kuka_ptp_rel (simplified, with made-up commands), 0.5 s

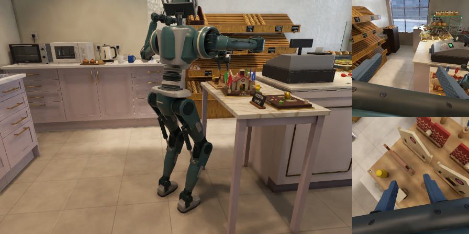R joints 86 30 -91 116 -123 76 69, 472 -33 993, 49 18 -86, 35 -94 0, 52. L joints 30 63 42 129 -89 83 0, 363 352 1353, 91 -39 -12, -41 -88 -24, 110. Torso joints 421. Base. Camera -1009 -1085 1226, 64 69 -34, 73 -68 -1

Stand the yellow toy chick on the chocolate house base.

R: PTP_REL {A1 -2.61, A2 -15.98, A3 -1.86, A4 -13.84, A5 -1.05, A6 -0.36, A7 2.00}
L: PTP_REL {A1 0.15, A2 0.26, A3 -0.18, A4 -0.10, A5 0.08, A6 -0.13, A7 0.11}
SET_torso({t1 -0.9})
